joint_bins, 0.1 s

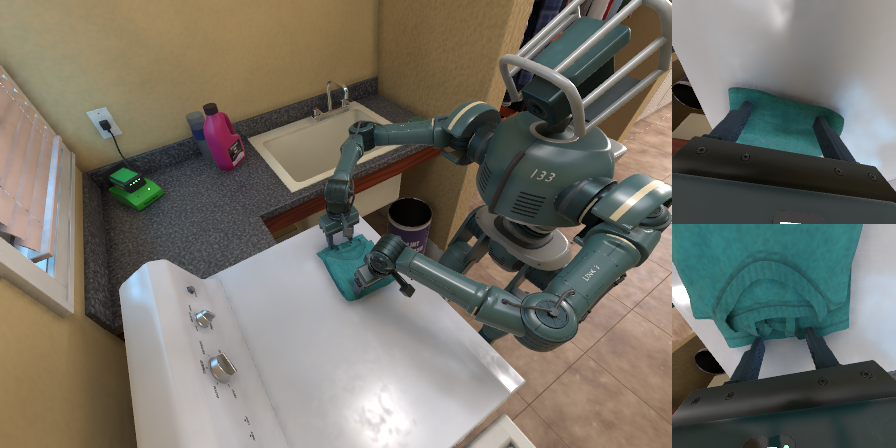R joints 79 47 -80 96 -99 94 -42, 487 -239 953, 1 -4 -100, 100 0 1, 57. L joints 82 12 -84 79 -91 77 156, 489 -58 959, -1 -30 -95, 100 0 -1, 86. Torso joints 413. Base. Camera 761 340 1686, -29 -64 -71, -87 48 -8

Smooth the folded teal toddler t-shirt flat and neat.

128 128 128 128 128 128 128 132 128 128 128 128 128 128 128 200 128 128 128 128
